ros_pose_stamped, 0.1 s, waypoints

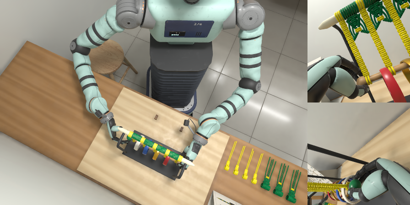R 516 -246 935, 30 95 11, 80 -19 -57, 18, tips 13 23 104, 18 53 105, 4 55 105. L 617 -23 937, 43 -53 -73, -81 12 -57, 17, tips 13 -24 105, 18 -54 105, 3 -54 105. Base. Camera 659 -131 1895, -30 -1 -95, -1 100 0
right_pose: {position: {x: 0.5165, y: -0.2464, z: 0.9347}, orientation: {x: -0.633, y: -0.216, z: -0.441, w: 0.599}}
right_gripper: {position: 0.0181}
right_thumb: {thumb_x: 0.0133, thumb_y: 0.0233, thumb_z: 0.1042}
right_index: {index_x: 0.0181, index_y: 0.0532, index_z: 0.1053}
right_middle: {middle_x: 0.0036, middle_y: 0.0549, middle_z: 0.1048}
left_pose: {position: {x: 0.6175, y: -0.0233, z: 0.9368}, orientation: {x: -0.551, y: 0.749, z: -0.368, w: 0.016}}
left_gripper: {position: 0.0173}
left_thumb: {thumb_x: 0.0130, thumb_y: -0.0242, thumb_z: 0.1046}
left_index: {index_x: 0.0184, index_y: -0.0540, index_z: 0.1048}
left_middle: {middle_x: 0.0034, middle_y: -0.0544, middle_z: 0.1048}
base: {forward: 0.0000, left: 0.0000, turn_left: 0.000}

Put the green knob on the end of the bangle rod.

right_pose: {position: {x: 0.5164, y: -0.2474, z: 0.9354}, orientation: {x: -0.644, y: -0.122, z: -0.374, w: 0.656}}
right_gripper: {position: 0.0043}
right_thumb: {thumb_x: 0.0141, thumb_y: 0.0348, thumb_z: 0.1013}
right_index: {index_x: 0.0172, index_y: 0.0470, index_z: 0.1031}
right_middle: {middle_x: 0.0041, middle_y: 0.0519, middle_z: 0.1040}
left_pose: {position: {x: 0.6175, y: -0.0233, z: 0.9370}, orientation: {x: -0.551, y: 0.749, z: -0.367, w: 0.019}}
left_gripper: {position: 0.0033}
left_thumb: {thumb_x: 0.0169, thumb_y: -0.0421, thumb_z: 0.0993}
left_index: {index_x: 0.0175, index_y: -0.0430, index_z: 0.1009}
left_middle: {middle_x: 0.0038, middle_y: -0.0494, middle_z: 0.1030}
base: {forward: 0.0001, left: -0.0001, turn_left: 0.000}
